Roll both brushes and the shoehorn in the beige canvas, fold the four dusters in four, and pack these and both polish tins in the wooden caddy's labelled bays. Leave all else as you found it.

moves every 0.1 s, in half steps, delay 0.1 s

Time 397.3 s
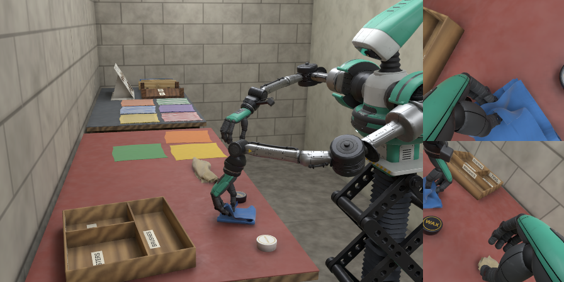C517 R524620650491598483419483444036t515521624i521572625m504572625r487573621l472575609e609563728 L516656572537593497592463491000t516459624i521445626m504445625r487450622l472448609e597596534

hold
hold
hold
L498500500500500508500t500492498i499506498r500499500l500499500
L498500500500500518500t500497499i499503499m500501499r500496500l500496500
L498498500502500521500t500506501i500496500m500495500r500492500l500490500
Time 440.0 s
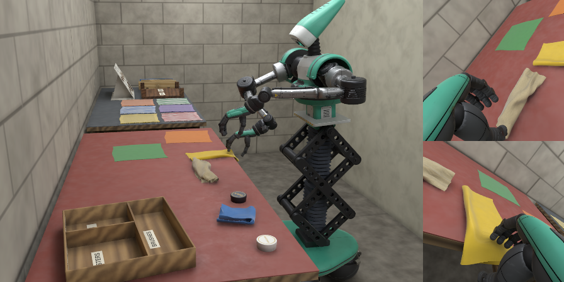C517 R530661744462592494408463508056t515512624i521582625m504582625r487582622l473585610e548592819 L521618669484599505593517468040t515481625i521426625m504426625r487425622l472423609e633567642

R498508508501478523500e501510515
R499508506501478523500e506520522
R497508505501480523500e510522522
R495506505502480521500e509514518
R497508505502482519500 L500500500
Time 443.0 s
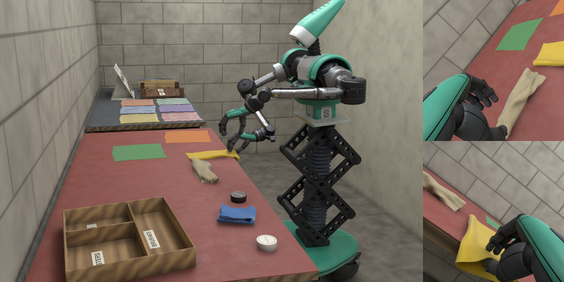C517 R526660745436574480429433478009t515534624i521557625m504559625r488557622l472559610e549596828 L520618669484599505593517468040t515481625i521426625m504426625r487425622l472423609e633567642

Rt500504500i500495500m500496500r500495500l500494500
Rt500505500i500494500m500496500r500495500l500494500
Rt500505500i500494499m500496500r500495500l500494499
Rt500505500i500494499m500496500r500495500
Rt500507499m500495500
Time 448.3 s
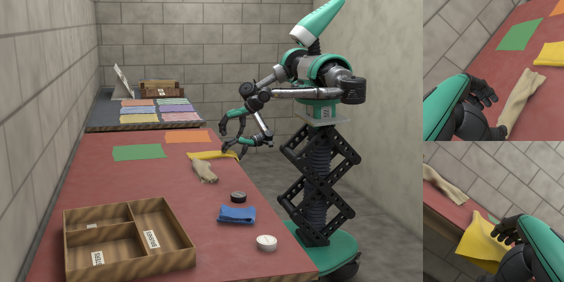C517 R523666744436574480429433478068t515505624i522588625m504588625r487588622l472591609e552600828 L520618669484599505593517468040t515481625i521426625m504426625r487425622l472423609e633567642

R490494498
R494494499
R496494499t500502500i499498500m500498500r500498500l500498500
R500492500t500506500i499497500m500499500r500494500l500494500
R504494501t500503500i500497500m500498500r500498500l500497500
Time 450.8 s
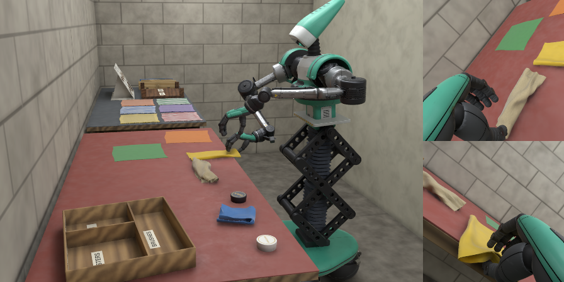C517 R525661745436574480429433478018t515531623i521564625m504565625r488563622l472565609e551598830 L520618669484599505593517468040t515481625i521426625m504426625r487425622l472423609e633567642

R505496503t500501501
R504496501t500503500i500495500m500495500r500495500l500495500
R504498501t500503500m500495500
R504498501t500504500i500496500m500495500
Rm500496500
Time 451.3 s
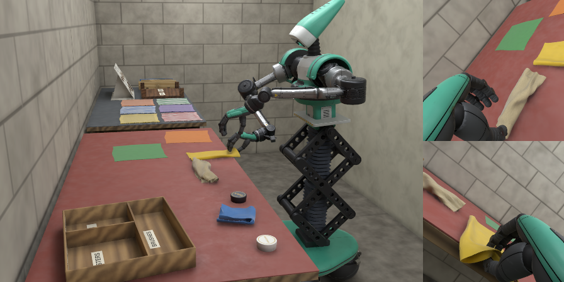C517 R526660745436574480429433478010t515534624i521558625m504559625r488557622l472559609e551598830 L520618669484599505593517468040t515481625i521426625m504426625r487425622l472423609e633567642

R502498500t500501500i500499500m500499500r500498500l500498500
Rt501510497i500494498m500497499r500495500l500495500
Rt502519493i499489496m500495498r500495499l500495500
Rt503523490i499487495m500494497
Rr500498500l501498500
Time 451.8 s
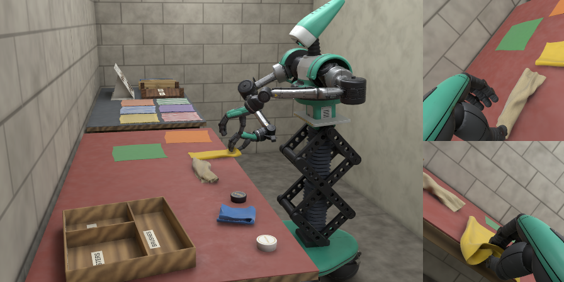C517 R527660745436574480429433478000t515540623i520555625m504554624r488552622l472554609e551598830 L520618669484599505593517468040t515481625i521426625m504426625r487425622l472423609e633567642

Rm501495498
Rr500499500
Ri500486494r500499500l500499500
hold
Rt502519492r500499500l500499500
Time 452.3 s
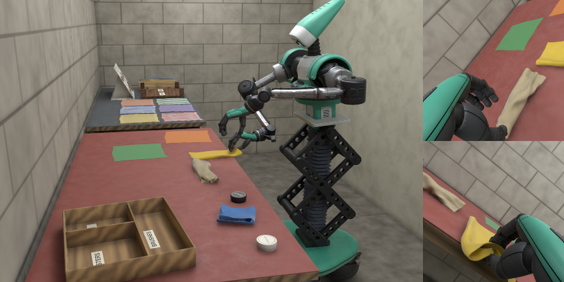C517 R527660745436574480429433478000t516542622i522555625m505554624r488550622l472552609e551598830 L520618669484599505593517468040t515481625i521426625m504426625r487425622l472423609e633567642

Ri498486495
Rm500494498
Rt502519491
Rt502520491i499485494r500499500l500499500
Rm500494497
hold
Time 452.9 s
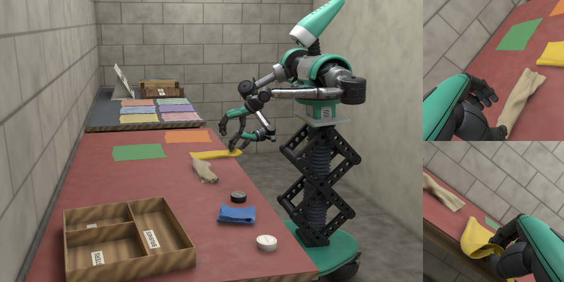C517 R527660745436574480429433478000t516542623i523555626m504553625r488549622l472551609e551598830 L520618669484599505593517468040t515481625i521426625m504426625r487425622l472423609e633567642

R498496500
R496492499500502498500t502520491
R494488499503502495500
R494482499504502493500
R492478498502502492500
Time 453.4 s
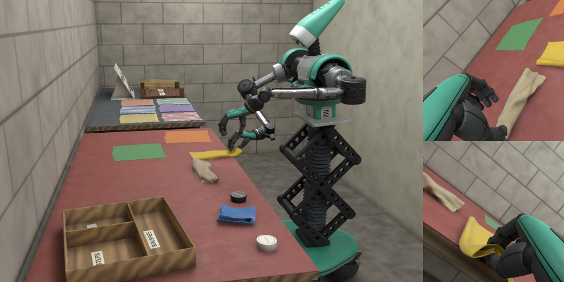C517 R526657745438576482427435478000t516542623i523554626m504553625r488549622l472551609e550596831 L520618669484599505593517468040t515481625i521426625m504426625r487425622l472423609e633567642

R488478498502502492500
R487478495504504491500
R487478495504504491500
R485476495502500488500e491476504
R482476496503500484500e488470508
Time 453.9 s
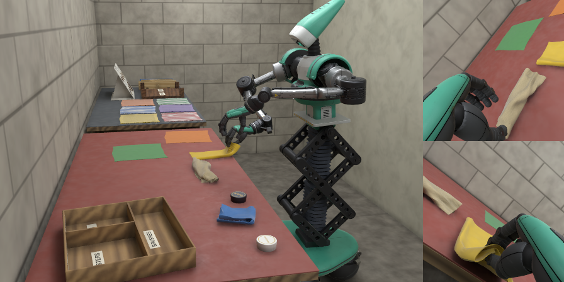C517 R522652744445582485421443478000t516542623i523554626m504553625r488549622l472551609e548592833 L520618669484599505593517468040t515481625i521426625m504426625r487425622l472423609e633567642

R476474495506500483500
R473476494506500483500
R471478492506500483500
R471480492506500483500
R471482494506500481500
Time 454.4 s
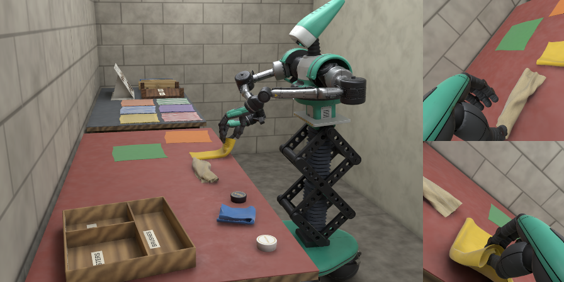C517 R515646742460591489412458476000t516542623i523554626m504553625r488549622l472551609e546585834 L520618669484599505593517468040t515481625i521426625m504426625r487425622l472423609e633567642

R473486494506500479500
R471488492504500478500e493474496
R471488492504500478500
R471490492507500477500
R471494492507500477500
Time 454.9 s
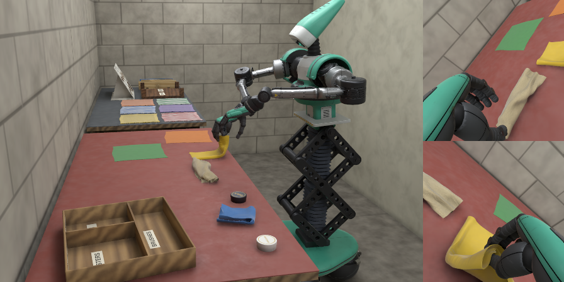C517 R508643741479598495406479474000t516542623i523555626m504553625r488549622l472551609e544579833 L520618669484599505593517468040t515481625i521426625m504426625r487425622l472423609e633567642

R473500492506500479500
R473506494506500481500
R473512494504500480500
R473518492504500480500
R475520493506500479500
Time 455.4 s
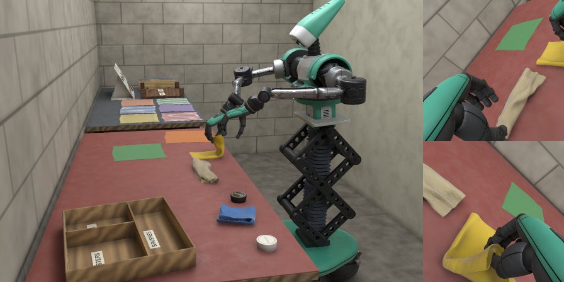C517 R501646739499600500403499474000t516542623i523555626m504553625r488549622l472551609e544579828 L520618669484599505593517468040t515481625i521426625m504426625r487425622l472423609e633567642

R475518493506498481500
R475518495504500482500
R473518494504500482500
R473516492506500483500
R473514494505500485500
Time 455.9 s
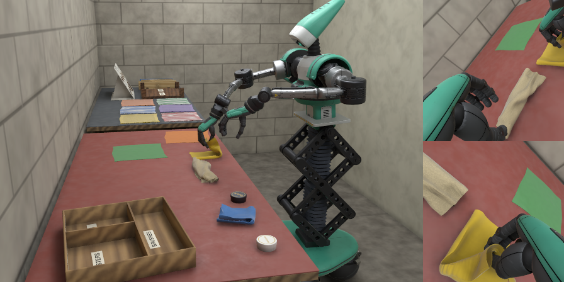C517 R495651737518598505405518474000t516543623i523555626m504553625r488549622l472551609e544581818 L520618669484599505593517468040t515481625i521426625m504426625r487425622l472423609e633567642

R475512495505500487500
R479512494505500487500
R483510494502500488500
R484508497502500490500
R484508497504500493500
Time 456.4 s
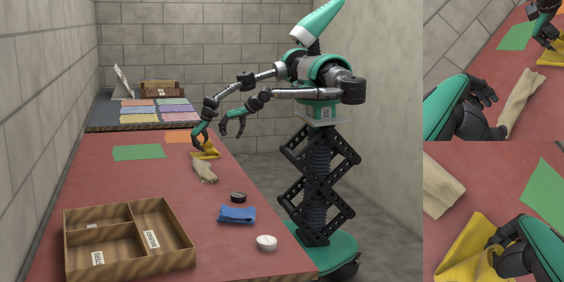C517 R489654736530595508408531475000t516543622i523555626m504553625r488549622l472551609e547582807 L520618669484599505593517468040t515481625i521426625m504426625r487425622l472423609e633567642

R487506495504500493500
R489506496501500494500
R490506498501500494500
R492504500
R496502499500500498500
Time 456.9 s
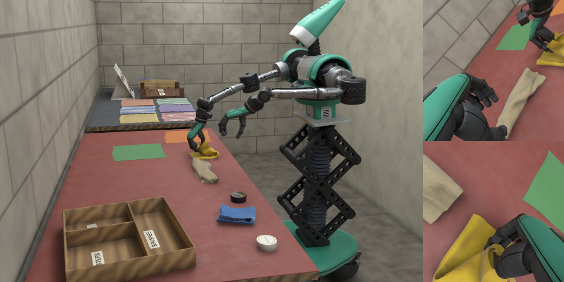C517 R487656735536593510410537475000t516543622i523555626m504553625r488549622l472551609e551582795 L520618669484599505593517468040t515481625i521426625m504426625r487425622l472423609e633567642

hold
hold
hold
R496498501498502508500t502517493i497487495m500495498r500501500
R496498499496502518500t501508497i497493497m500499499r500504500l500504500
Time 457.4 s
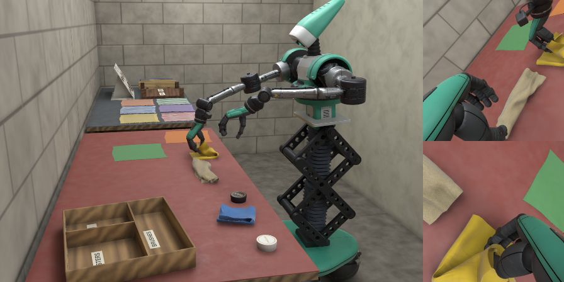C517 R486656735534594509410535475000t516543623i523555626m504553625r488549622l472551609e550583796 L520618669484599505593517468040t515481625i521426625m504426625r487425622l472423609e633567642

R496500499494500521500t500494501i498504499m500506500r500512500l499510500e478496557
R498500502494500521500t500493502i499502500m500504501r500508500l500508500
R498498502494500521500t500486502i500508499m500509500r500509500l500510500
R498498498494500521500t500493501i500504500m500503500r500503500l501505500
R498498498494500519500t500492500i500508500m500507500r500508500l500508500
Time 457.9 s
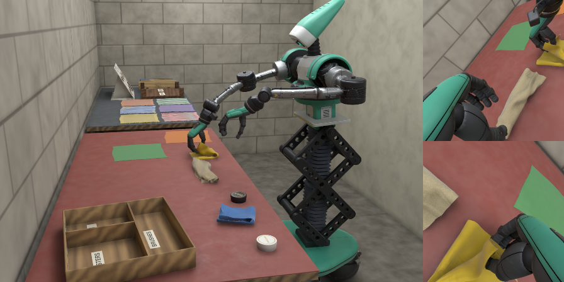C517 R484656735514599504405515474015t515532624i521561625m504562625r488561622l472563609e546582809 L520618669484599505593517468040t515481625i521426625m504426625r487425622l472423609e633567642

R498498500494500519500t500498500i500502500m500502500r500503500l500503500
R496498501494500521500t500494500i500507500m500507500r500508500l500507500
R496496501494500521500t500498500i500502500m500502500r500502500l500502500
R498496498494500519500t500493500i500507500m500507500r500507500l500507500
R498496498494500517500t500498500i500502500m500502500r500502500l500502500
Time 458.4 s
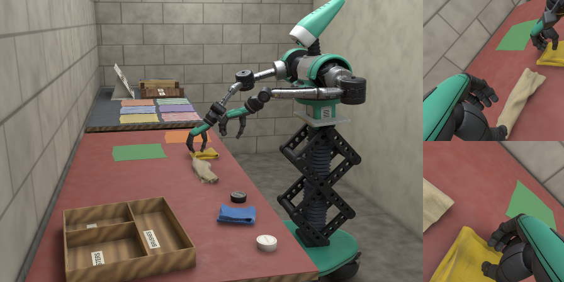C517 R483655734495600499404495474027t515526624i521568625m504568625r487568622l472570609e545582815 L520618669484599505593517468040t515481625i521426625m504426625r487425622l472423609e633567642

R498500500498500512500t500493500i500507500m500507500r500507500l500507500
R494502501t500498500i500502500m500502500r500502500l500502500
R492500498t500493500i500507500m500507500r500507500l500507500
R495500497t500493500i500506500m500507500r500507500l500507500
Rm500506500r500506500
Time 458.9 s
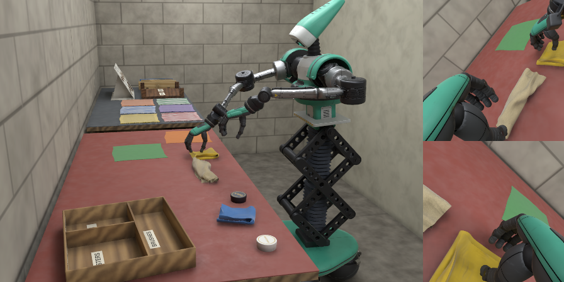C517 R481655734490599498404490474044t515518624i521577625m504577625r487577622l472579609e545583815 L520618669484599505593517468040t515481625i521426625m504426625r487425622l472423609e633567642

R500500500
Ri500501500
hold
R500498500
R500494502
R501486504
R501478506
